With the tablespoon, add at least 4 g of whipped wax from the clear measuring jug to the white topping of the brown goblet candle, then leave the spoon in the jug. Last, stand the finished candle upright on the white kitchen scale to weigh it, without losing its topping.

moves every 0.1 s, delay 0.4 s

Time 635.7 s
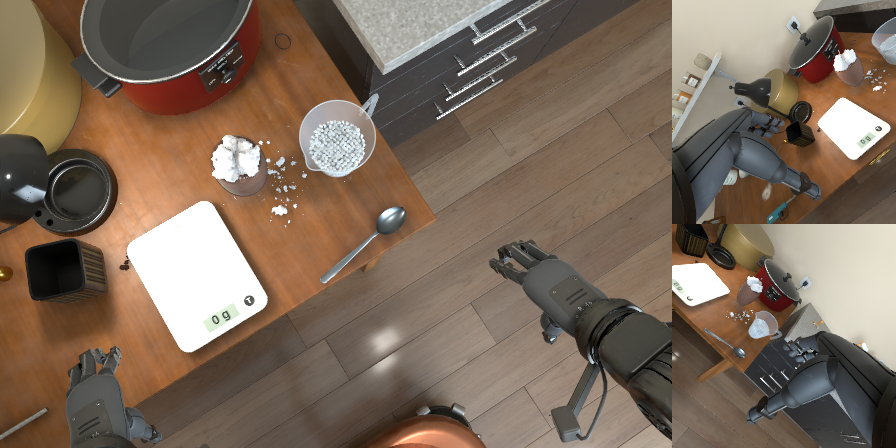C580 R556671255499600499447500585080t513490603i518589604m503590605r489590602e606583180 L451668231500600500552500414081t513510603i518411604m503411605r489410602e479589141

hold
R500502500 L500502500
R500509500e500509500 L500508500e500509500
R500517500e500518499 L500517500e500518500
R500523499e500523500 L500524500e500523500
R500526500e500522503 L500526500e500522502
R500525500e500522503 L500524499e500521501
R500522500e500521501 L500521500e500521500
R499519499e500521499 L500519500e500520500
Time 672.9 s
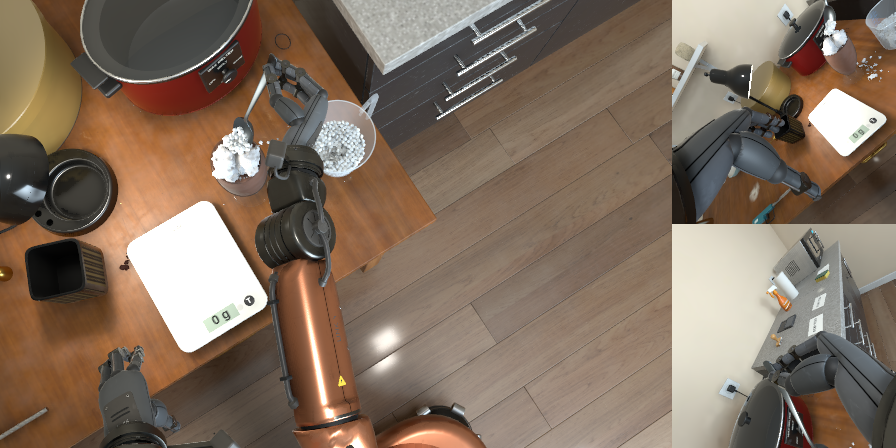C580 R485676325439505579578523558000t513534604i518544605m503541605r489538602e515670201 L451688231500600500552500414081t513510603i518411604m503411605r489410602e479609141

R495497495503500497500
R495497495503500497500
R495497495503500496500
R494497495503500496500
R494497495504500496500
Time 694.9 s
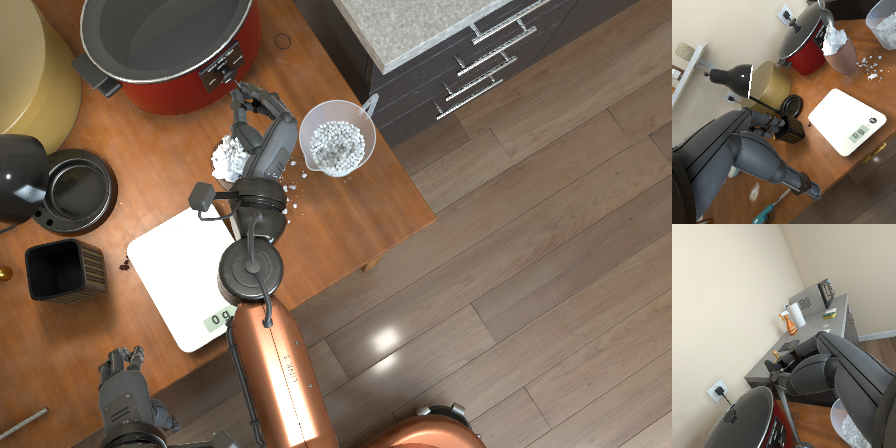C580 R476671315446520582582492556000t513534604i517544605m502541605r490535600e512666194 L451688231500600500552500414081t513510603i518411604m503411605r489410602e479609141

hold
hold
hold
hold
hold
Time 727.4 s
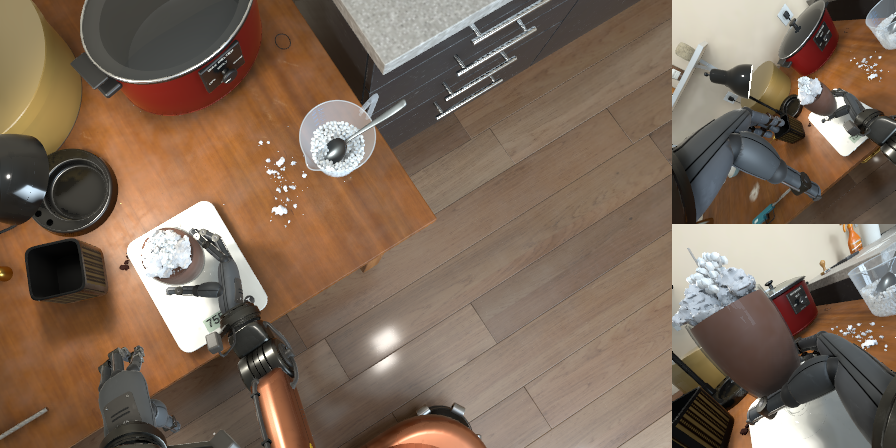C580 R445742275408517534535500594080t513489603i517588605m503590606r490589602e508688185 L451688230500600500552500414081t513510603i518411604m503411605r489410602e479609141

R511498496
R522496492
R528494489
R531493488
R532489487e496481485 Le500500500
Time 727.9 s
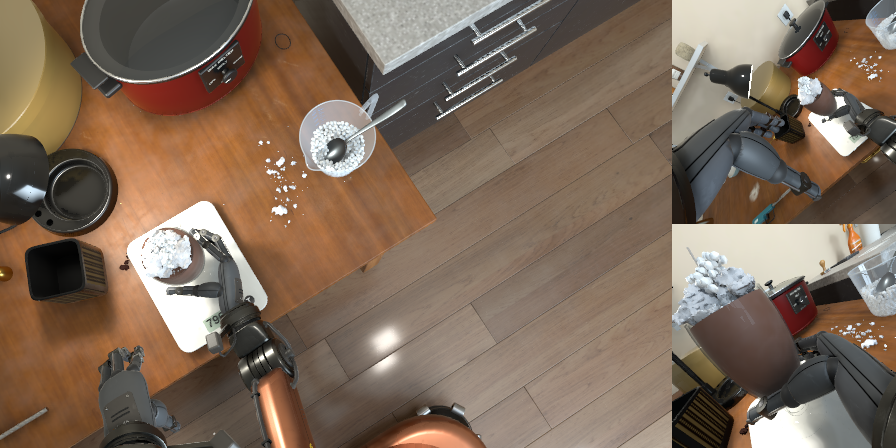C580 R445742274408517534535500594080t513490603i517588605m503590606r490590602e508688185 L451688231500600500552500414081t513510603i518411604m503411605r489410602e479609141

R531484488
R529476489
R528473490
R523476491
R517482493e501483490
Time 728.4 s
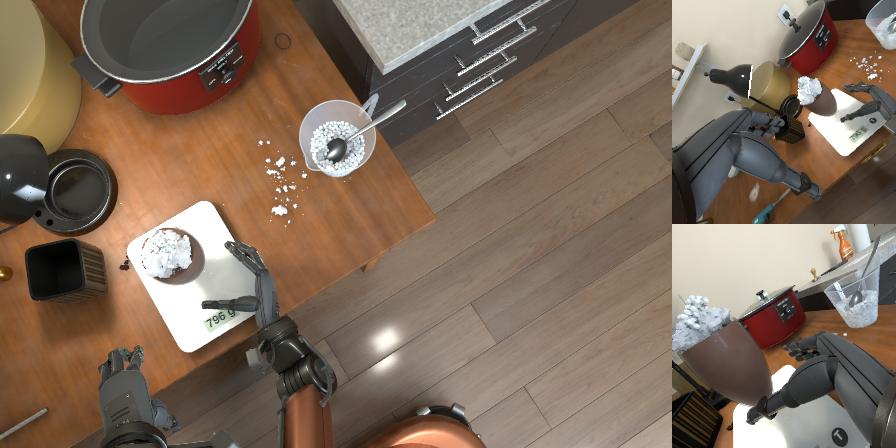C580 R463737268408517534535500594080t513490603i517588605m503590606r490590602e506676177 L451688230500600500552500414081t513510603i518411604m503411605r489410602e479609141

R509489497e501491495
Re500498498
hold
hold
hold
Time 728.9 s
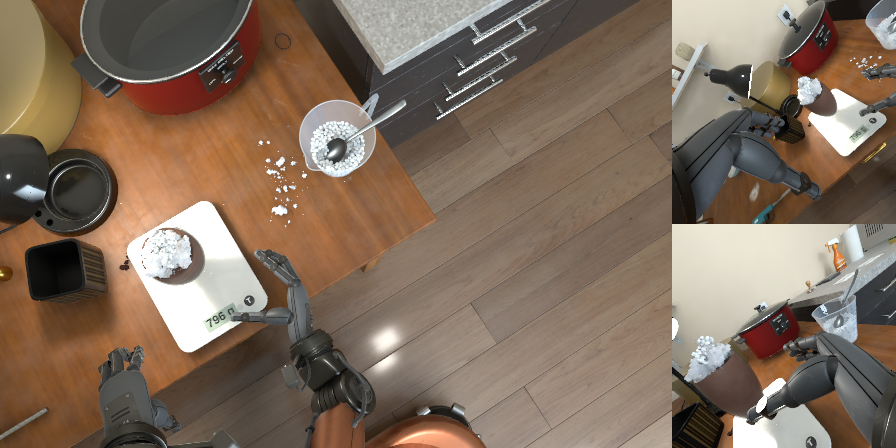C580 R473726263408517534535500594080t513490603i517588605m503590606r490590602e507665173 L451688230500600500552500414081t513510603i518411604m503411605r489410602e479609141

hold
hold
hold
hold
hold
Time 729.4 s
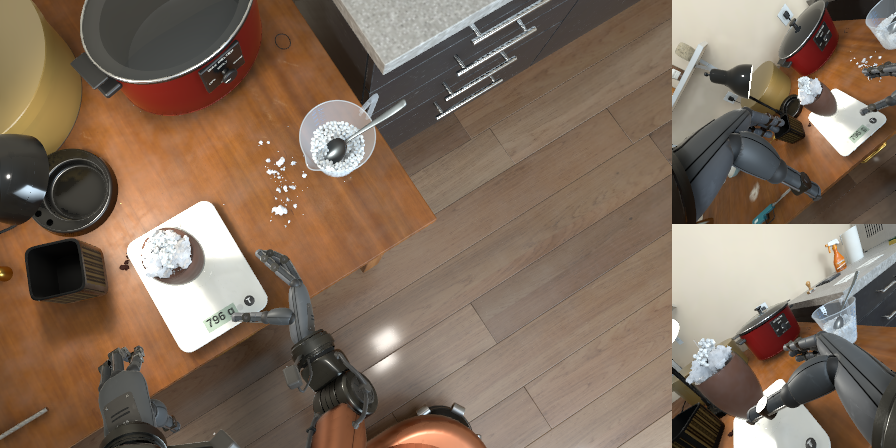C580 R473726264408517534535500594080t513490603i517588605m503590606r490590602e507665173 L451688230500600500552500414081t513510603i518411604m503411605r489410602e479609141

hold
hold
hold
hold
hold
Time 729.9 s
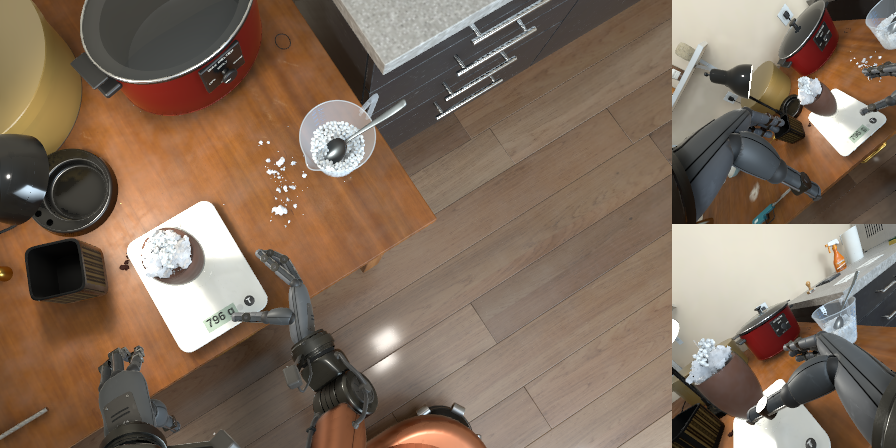C580 R473726264408517534535500594080t513490603i517588605m503590606r490590602e507665173 L451688230500600500552500414081t513510603i518411604m503411605r489410602e479609141

done
